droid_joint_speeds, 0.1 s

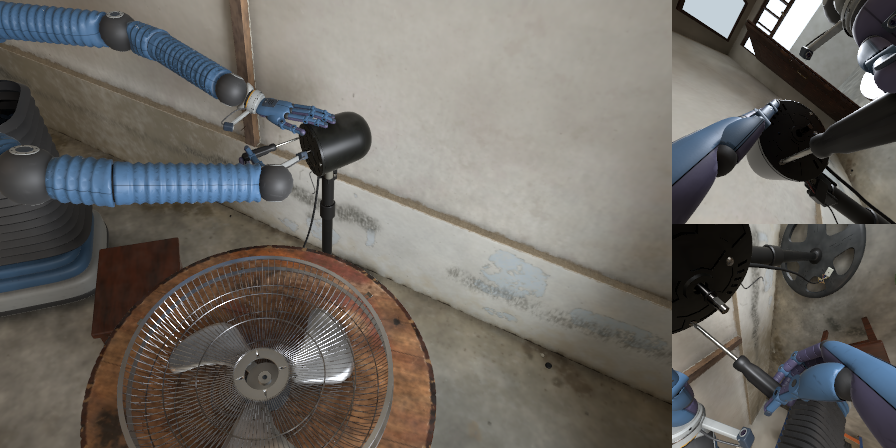R joints -63 129 65 52 161 -94 72, 868 -473 819, -20 98 6, 3 7 -100, 21, tips 12 25 144, 23 61 142, 6 61 143, -11 47 135. L joints 106 -14 -91 44 35 -26 51, 1015 -435 806, 52 -30 -80, -60 54 -59, 34, tips 62 -120 84, 25 -165 106, 2 -173 114, -20 -163 111. Torso joints 127. Camera 766 -1475 1616, 23 65 -73, 96 -29 5

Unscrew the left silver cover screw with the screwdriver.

[0.10, -0.02, -0.06, 0.09, -0.15, 0.10, 0.04, 0.94, 0.000, 0.000, 0.000, 0.000, 0.000, 0.000, 0.000, 0.000, 0.000, 0.000, 0.000, 0.000, 0.00, 0.00, 0.00, 0.00, 0.00, 0.00, 0.00, 0.84, 0.000, 0.000, 0.000, 0.000, 0.000, 0.000, 0.000, 0.000, 0.000, 0.000, 0.000, 0.000, 0.000]
